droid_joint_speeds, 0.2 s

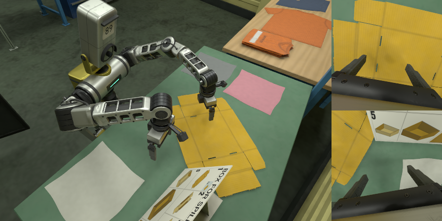R joints 134 28 -122 63 -53 101 -152, 506 -231 1013, 0 0 -100, 0 -100 0, 110. L joints 119 6 -124 50 -58 85 -107, 588 112 904, 12 10 -99, 62 -79 -1, 110. Torso joints 218. Base. Camera 674 -552 1622, -28 59 -76, 89 45 2

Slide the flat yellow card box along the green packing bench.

[0.00, 0.00, 0.00, 0.00, 0.00, 0.00, 0.00, 0.00, -0.36, -0.26, -0.06, -0.32, -0.09, -0.17, 0.20, 0.00, 0.000, 0.000, 0.000, 0.00]
